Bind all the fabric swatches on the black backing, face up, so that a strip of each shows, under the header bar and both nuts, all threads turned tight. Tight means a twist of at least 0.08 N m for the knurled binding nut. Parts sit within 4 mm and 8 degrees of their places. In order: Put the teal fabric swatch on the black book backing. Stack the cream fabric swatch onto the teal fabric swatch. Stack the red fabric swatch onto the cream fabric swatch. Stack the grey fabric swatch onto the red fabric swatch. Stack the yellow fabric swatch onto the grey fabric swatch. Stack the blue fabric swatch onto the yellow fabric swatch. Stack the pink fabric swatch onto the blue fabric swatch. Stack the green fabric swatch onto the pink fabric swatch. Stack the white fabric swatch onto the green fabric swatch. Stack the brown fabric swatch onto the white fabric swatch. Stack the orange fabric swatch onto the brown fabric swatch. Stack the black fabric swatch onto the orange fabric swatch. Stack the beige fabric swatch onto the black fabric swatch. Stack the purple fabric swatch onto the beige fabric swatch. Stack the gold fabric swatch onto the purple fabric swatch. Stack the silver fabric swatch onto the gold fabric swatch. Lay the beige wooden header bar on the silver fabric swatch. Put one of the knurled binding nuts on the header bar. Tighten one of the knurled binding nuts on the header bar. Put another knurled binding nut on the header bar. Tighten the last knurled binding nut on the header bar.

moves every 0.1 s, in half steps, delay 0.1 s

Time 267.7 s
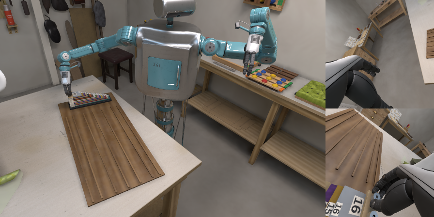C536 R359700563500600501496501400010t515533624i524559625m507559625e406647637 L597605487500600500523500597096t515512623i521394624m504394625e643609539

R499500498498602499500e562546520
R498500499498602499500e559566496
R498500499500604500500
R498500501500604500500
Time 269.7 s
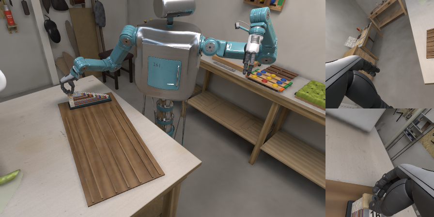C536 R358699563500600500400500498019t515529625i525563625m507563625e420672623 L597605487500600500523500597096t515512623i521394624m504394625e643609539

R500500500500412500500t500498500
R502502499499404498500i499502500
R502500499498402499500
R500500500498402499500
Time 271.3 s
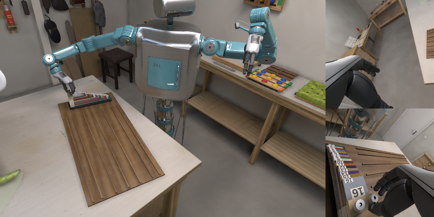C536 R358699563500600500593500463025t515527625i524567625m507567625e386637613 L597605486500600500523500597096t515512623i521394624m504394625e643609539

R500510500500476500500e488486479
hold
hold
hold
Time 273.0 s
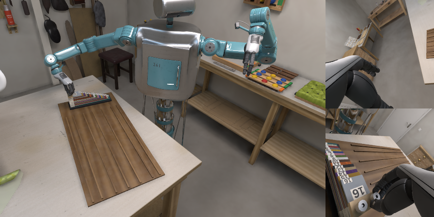C536 R358701563500600500572500431011t514533624i524560625m506559625e393642623 L597605487500600500523500597096t515512623i521394624m504394625e643609539

R500500500499604498500
R502500499499604498500
R502500499498604501500
R502500499499604502500
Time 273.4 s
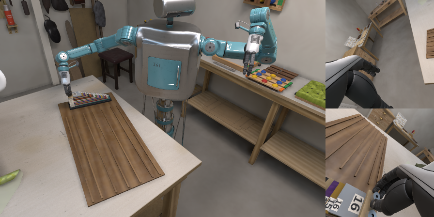C536 R358701563500600501496501400011t514534624i524560625m506559625e406647637 L597605487500600500523500597096t515512623i521394624m504394625e643609539

R501500498498602501500e562542522
R501500498498602501500
R499500498498604501500e552574477
R499500498500604500500
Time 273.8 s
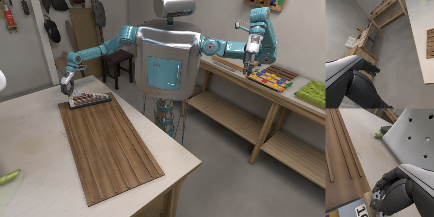C536 R359701563500600500437500423011t514534624i524560625m506559625e418658638 L597605487500600500523500597096t515512623i521394624m504394625e643609539

R499500498500604500500
R498500499501604502500
R498500499501600502500
R497498497501584502500
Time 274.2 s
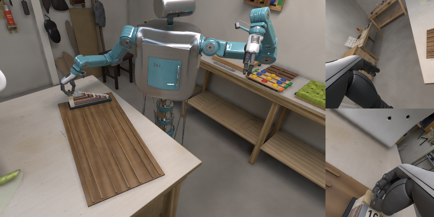C536 R359701563500600500401500487011t515534624i524560625m506559625e421672624 L597605487500600500523500597096t515512623i521394624m504394625e643609539

R498498499500562500500
R498500499500534500500
hold
R498498499
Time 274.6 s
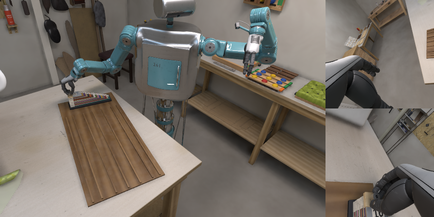C536 R359701563500600499403500524011t514533624i524560625m506559625e421676616 L597605487500600500523500597096t515512623i521394624m504394625e643609539

hold
Rt501508498m500497499
Rt501503500i500499500m500499500
R498500499500496500500t500499500i500501500m500501500
R498500499500494500500i500502500
R500498500502492499500t500499500i500503500m500502500
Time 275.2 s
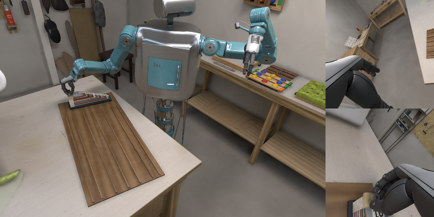C536 R358701563500600499403500522014t514531625i524560625m506559625e421675616 L597605487500600500523500597096t515512623i521394624m504394625e643609539

R500492500500482500500t500499500i500503500m500503500
R499486498500466500500t501496499i500505500m500506500
R500490500500444500500t501496499m500506500e501470554
R500496500500426500500t501497500e503458570
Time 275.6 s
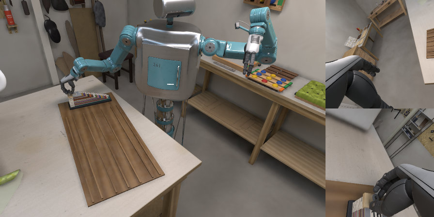C536 R358699562500600500400500504021t514529624i524565625m506564625e420672623 L597605487500600500523500597096t515512623i521394624m504394625e643609539

R500500500500412500500
R500502500500404500500
R500500500498402501500
R501500502498402499500
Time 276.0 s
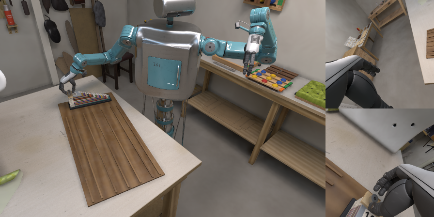C536 R359699563500600501418501442025t515526624i524567625m506567625e418660637 L597605487500600500523500597096t515512623i521394624m504394625e643609539

R501500502498400499500e457436525
R498500501498400501500
R498498499498402501500
R499500498500402500500
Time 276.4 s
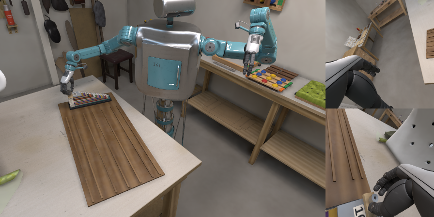C536 R358699563500600500477500403025t515526624i524567625m506567625e408648638 L597605487500600500523500597096t515512623i521394624m504394625e643609539

R502500499500400500500
R502500499500400500500
R501498498500400500500
R499498498500400500500
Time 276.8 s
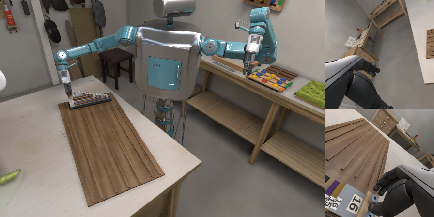C536 R359699563500600500547500412025t515526624i524567625m506567625e395643626 L597605487500600500523500597096t515512623i521394624m504394625e643609539

R500500500500406500500
R500502500500416500500
R500508500500436500500
R498512501500456500500
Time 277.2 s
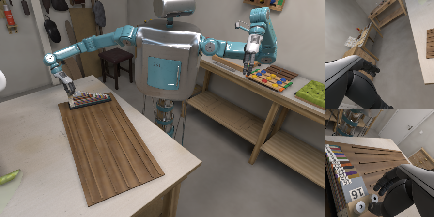C536 R359699562500600500591500458025t515526624i524567625m506567625e386636613 L597605487500600500523500597096t515512623i521394624m504394625e643609539

R501510502500476500500
hold
hold
hold
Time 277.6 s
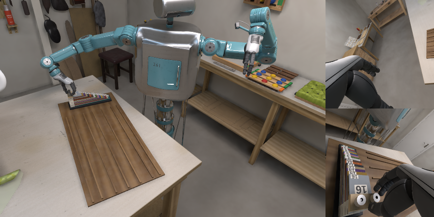C536 R359700563500600500596500472025t515526624i524567625m506567625e385636610 L597605487500600500523500597096t515512623i521394624m504394625e643609539

R498502501500504500500t500506500i500497500m500496500
R498502501500506500500
R498500501500506500500t500506500i500497500m500496500
R500500500500508500500t500505500i500497500m500495500
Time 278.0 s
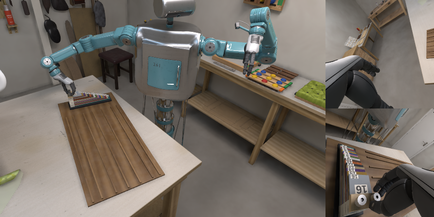C536 R358701563500600500595500469017t515531625i524564625m506563625e385636610 L597605487500600500523500597096t515512623i521394624m504394625e643609539

R500500500500508500500t500499500i500497500
R502500499500508500500i500496500m500495500
R500500500500506500500m500501500
R500500500500510500500i500496501
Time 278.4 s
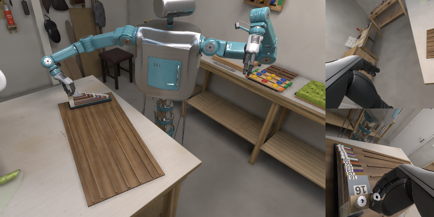C536 R359701563500600500593500464015t515530625i524560625m506560626e385637612 L597605487500600500523500597096t515512623i521394624m504394625e643609539

R500500500500526500500i500496501e508502523
R500502500500544500500t501504499i500500499m500497499
R500502500500570500500t501508498i499499498m500495499
R500500500500590500500t501506499i499500499m500496499
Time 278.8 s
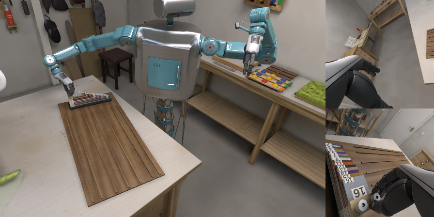C536 R359701563500600500577500437012t515532624i524559625m506559625e390640619 L597605487500600500523500597096t515512623i521394624m504394625e643609539

R500500500500600500500i499499500
R500500500500602500500t501505499i500497499
R500500500500602500500t501506498m500497499e565518567
R498500501500604500500t501507498i499496499m500496499
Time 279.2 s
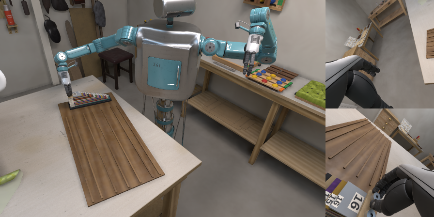C536 R358701563500600501505501400011t515533624i524559625m507559625e403646634 L597605487500600500523500597096t515512623i521394624m504394625e643609539

R500500500500604500500t501508498i499496499e558516544
R500500500498602501500t501509497i499495498m499495498e562546520
R499500498498602501500e560566498
R498500499500604500500
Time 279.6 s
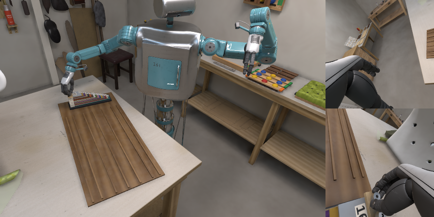C536 R359701563500600500436500423010t514533624i524559625m506558625e415654640 L597605487500600500523500597096t515512623i521394624m504394625e643609539

R498500501500604500500m500496498
R498500501500604500500
R498498501500604500500
R498498501501600502500
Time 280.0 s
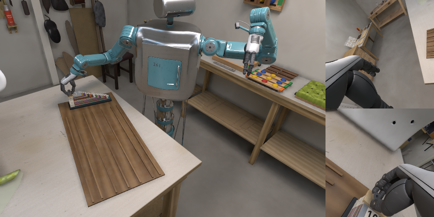C536 R359701563501600499401500488010t514533624i524559625m506558625e421669629 L597605487500600500523500597096t515512623i521394624m504394625e643609539

R498498501501582502500
R498498501502560499500
R496498501502532499500
R498498501502512499500
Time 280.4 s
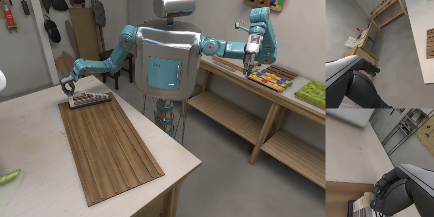C536 R359701563500600499403500524010t514533624i524558624m506558625e420675616 L597605486500600500523500597096t515512623i521394624m504394625e643609539

R498498501
hold
Rt502507499i499498500m500498499
Rt503508499m500497499
Rt502507499
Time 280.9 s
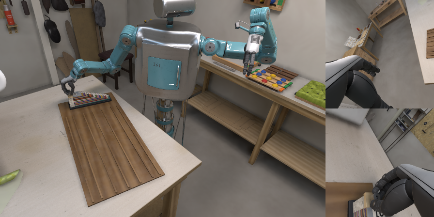C536 R358701563500600500403500525011t514532624i524559625m506558625e420675616 L597605487500600500523500597096t515512623i521394624m504394625e643609539

R498500501500498500500t500503499i500499499m500499499
R498500501500496500500t499500499i500500499m500501500
R498500501500494500500t500499499i500501500m500502500
R500498500500492500500t500499499i500502500m500503500
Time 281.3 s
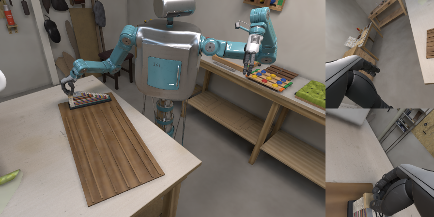C536 R358701563500600500403500523013t514531624i524559624m506559625e420675616 L597605487500600500523500597096t515512623i521394624m504394625e643609539

R500492500500482500500t500499500i500503500m500503500
R500486500500466500500t500496500i500505500m500506500
R501490502500444500500t501495500i500505500m500506500
R501498502500426500500t501497500i500504500
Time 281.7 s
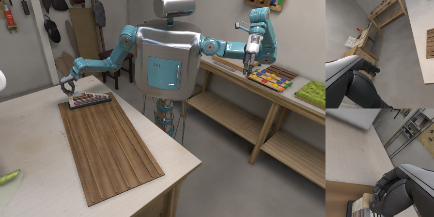C536 R358699563500600500400500498022t514527624i524564625m506565625e420672623 L597605486500600500523500597096t515512623i521394624m504394625e643609539

R500500500500412500500t501500500
R500500500500404500500i500502501
R500500500500402500500
R500500500498402499500
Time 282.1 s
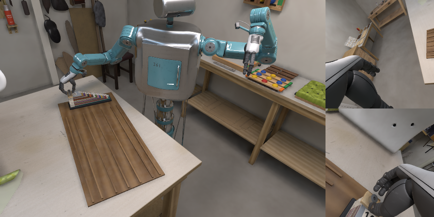C536 R358699563500600501424500435025t515527624i524567625m506567625e418660637 L597605487500600500523500597096t515512623i521394624m504394625e643609539

R500500500498402499500
R500500500500402500500
R500500500500400500500e446466480
R500500500499400498500
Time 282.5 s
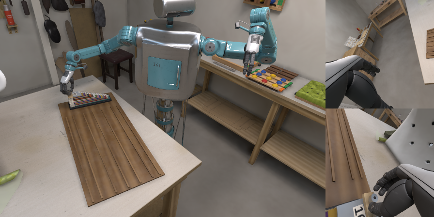C536 R358699563500600501476501403025t515527624i524567626m506567625e408648638 L597605487500600500523500597096t515512623i521394624m504394625e643609539

R499500498498400499500
R501500498498400501500
R502498499498400501500
R500498500500400500500
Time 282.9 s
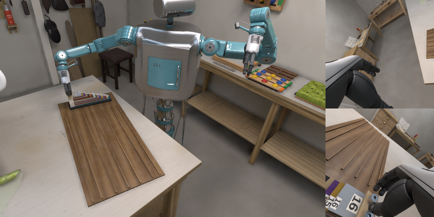C536 R358699563500600500547500412025t515527624i524567626m506567625e395644626 L597605487500600500523500597096t515512623i521394624m504394625e643609539

R500500500500406500500
R500502500501416502500e452458435
R500508500501436502500
R500512500500456500500
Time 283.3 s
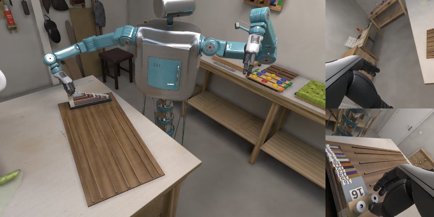C536 R358699563500600500591500458025t515527624i524567626m506567625e386636613 L597605486500600500523500597096t515512623i521394624m504394625e643609539

R500510500500476500500
hold
hold
R500500500
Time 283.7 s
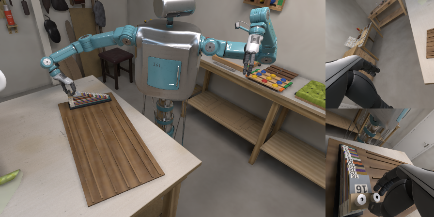C536 R358701563500600500596500473025t515527624i524567626m506567625e384635610 L597605487500600500523500597096t515512623i521394624m504394625e643609539

Rt500502501i500497500m500498501
R500502500500504500500t500504501i500494500m500496501
R500500500500506500500t500504500i500494500m500495500
R500500500500506500500t500506500i500494500m500494500
R500500500500508500500t500506500i500494500m500494500
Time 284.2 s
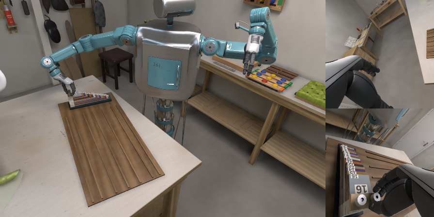C536 R358701563500600500595500470016t515530625i524561626m506563625e385635611 L597605487500600500523500597096t515512623i521394624m504394625e643609539

R500500500500508500500t500505500i500494500m500495500
R500500500500506500500t500502499i500497499m500499499
R500502500500506500500t501506498i499497498m500498498
R500502500500510500500t501510497i498495498m500496498
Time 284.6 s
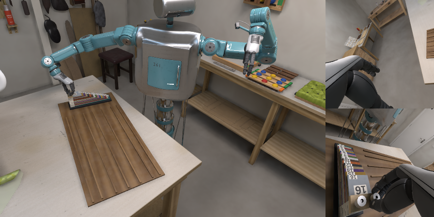C536 R358701563500600500594500465012t515532625i525559626m506559626e385636612 L597605487500600500523500597096t515512623i521394624m504394625e643609539

R500500500500526500500t502513496i498494498m500495498
R500500500500546500500m500495498
R500500500500570500500
R500500500500590500500e549530571
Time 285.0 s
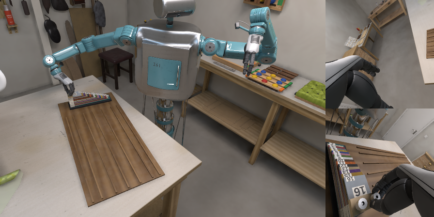C536 R358701563500600500582500443010t515534624i524559626m506559625e390640619 L597605487500600500523500597096t515512623i521394624m504394625e643609539

R500500500500600500500t501511497
R500500500500602500500
R499500498500602500500
R498500499500604500500
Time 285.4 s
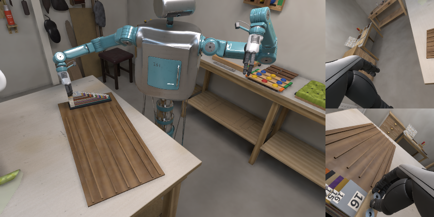C536 R358701563500600501515501401010t515534624i524559626m506559625e403646634 L597605487500600500523500597096t515512623i521394624m504394625e643609539

R500500500498602501500e560522543
R500500500498602501500e560544522
R498502499498602499500
R498502499500604500500e548568478
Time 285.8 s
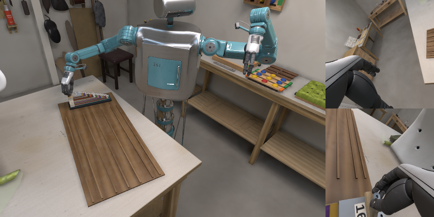C536 R359701563500600500444500417010t515533625i524559626m506559625e415654640 L597605487500600500523500597096t515512623i521394624m504394625e643609539

R498500501500604500500
R498500501500604500500
R496502501500604500500
R496500501502600499500
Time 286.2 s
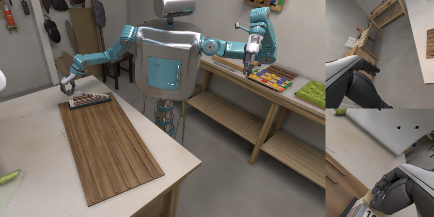C536 R359701563501600499405500469010t515533625i524559626m506558625e421669629 L597605487500600500523500597096t515512623i521394624m504394625e643609539

R498500501502582499500
R498500501502560501500
R498500501502534501500
R498500501502512499500
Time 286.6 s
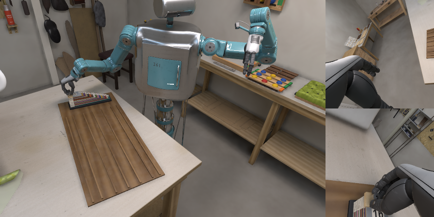C536 R359701563500600499402500522010t514533625i524558626m506558625e421675616 L597605487500600500523500597096t515512623i521394624m504394625e643609539

hold
hold
R498500501502498499500t501506498i500497499m500498499
R498500501502496499500t500501500i500500501m500500501
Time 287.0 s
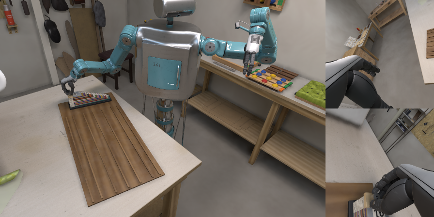C536 R358701563500600500403500524010t514533625i524558626m506558625e420675616 L597605487500600500523500597096t515512623i521394624m504394625e643609539

R498500501500494500500t500499500i500501500m500501500
R498500501500492500500t500499500i500502500m500502500
R498494501500482500500t500499499i500503499m500503499e494488523
R500486500500466500500t500498500i500503500m500503500
